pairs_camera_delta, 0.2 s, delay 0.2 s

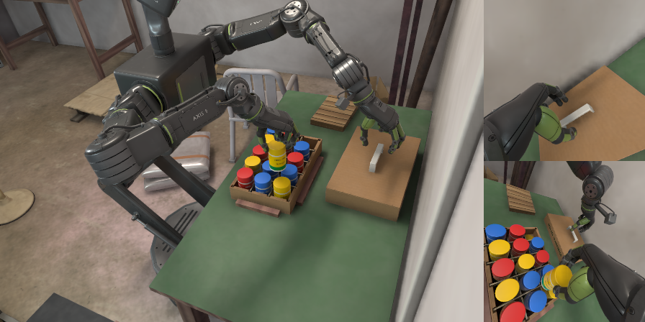R 93 -41 1028, 10 76 64, 97 -23 12, 40, tips 15 17 124, 24 72 125, 6 73 125, -10 43 56, -22 42 51. L 379 -45 1082, 11 75 65, -87 -24 42, 55, tips 15 -12 124, 24 -82 125, 6 -82 125, -10 -40 66, -21 -39 60. Base. Camera 821, -10 -76 -65

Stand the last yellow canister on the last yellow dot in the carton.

R: position x=+53 y=-58 z=+60 rotation rx=+0.0 ry=-1.8 rz=-2.2 grip=-15 thumb thumb_x=+1 thumb_y=+18 thumb_z=-3 index index_x=-1 index_y=-8 index_z=-1 middle middle_x=+0 middle_y=-9 middle_z=-2 ring ring_x=+0 ring_y=+0 ring_z=+0 little little_x=+1 little_y=+0 little_z=+0 | L: position x=+1 y=+3 z=+2 rotation rx=+0.0 ry=+0.2 rz=-0.1 grip=+1 thumb thumb_x=+0 thumb_y=+0 thumb_z=+0 index index_x=+0 index_y=+0 index_z=+0 middle middle_x=+0 middle_y=-1 middle_z=+0 ring ring_x=+0 ring_y=+0 ring_z=+0 little little_x=+0 little_y=+0 little_z=+0
